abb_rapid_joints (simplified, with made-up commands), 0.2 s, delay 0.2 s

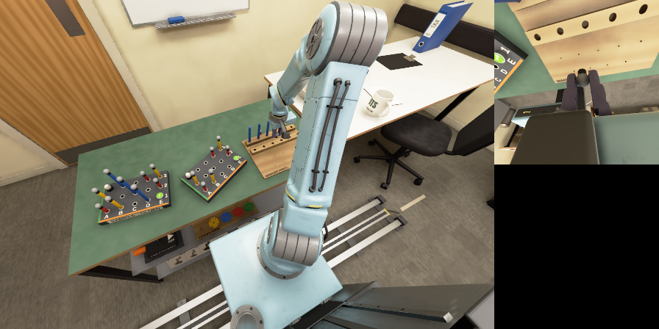R joints 39 29 17 116 -25 42 -24, 460 -197 138, 1 -1 -100, 0 -100 1, 17. Torso joints 481. Camera 5 153 698, 52 -25 -81, -43 -90 0
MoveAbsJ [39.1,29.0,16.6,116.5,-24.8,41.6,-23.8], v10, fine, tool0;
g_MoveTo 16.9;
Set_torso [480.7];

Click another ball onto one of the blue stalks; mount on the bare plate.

MoveAbsJ [30.1,30.6,19.0,105.2,-27.7,53.6,-18.3], v300, fine, tool0;
g_MoveTo 0.0;
